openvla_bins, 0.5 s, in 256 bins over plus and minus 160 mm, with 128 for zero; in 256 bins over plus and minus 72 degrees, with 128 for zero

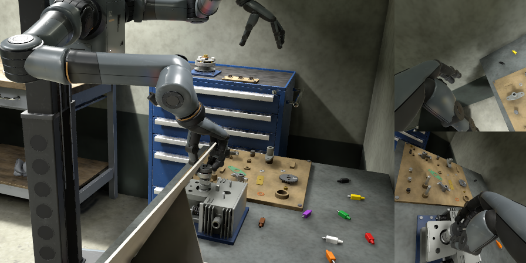R 18 78 1002, -6 95 32, 81 -14 57, 27, tips 17 25 124, 25 68 125, 6 68 124, -14 42 56. L 205 -282 1372, -5 95 32, -99 -7 7, 96, tips 17 13 122, 29 -106 123, 6 -107 125, -18 -107 121. Base. Camera 522, 4 -95 -32

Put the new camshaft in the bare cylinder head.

127 150 135 128 128 128 33 128 128 128 128 128 128 128 128 128 128 128 128 128 128 128 128 128 128 255 128 128 128 128 128 128 128 128 128 128 128 128 128 128 128
